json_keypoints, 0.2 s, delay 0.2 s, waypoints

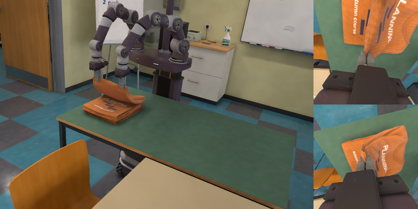R 463 -167 215, -9 -1 -100, -99 -10 9, 8. L 449 35 217, -7 -1 -100, -99 -10 7, 7. Base. Camera 1642 1071 820, -77 -49 -41, -58 81 10
{"right": {"points": [474.1, -166.7, 334.1, 476.9, -166.0, 213.3, 449.6, -168.8, 215.8]}, "left": {"points": [457.2, 36.2, 337.0, 435.1, 33.8, 218.4, 462.0, 36.4, 216.4]}, "base": [0.0, 0.0, 0.000]}

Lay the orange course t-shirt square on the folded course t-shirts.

{"right": {"points": [508.9, -162.6, 293.1, 507.8, -162.2, 172.4, 483.9, -164.7, 175.1]}, "left": {"points": [492.8, 40.4, 296.3, 469.2, 37.8, 178.0, 494.5, 40.3, 175.7]}, "base": [0.3, -0.1, 0.000]}
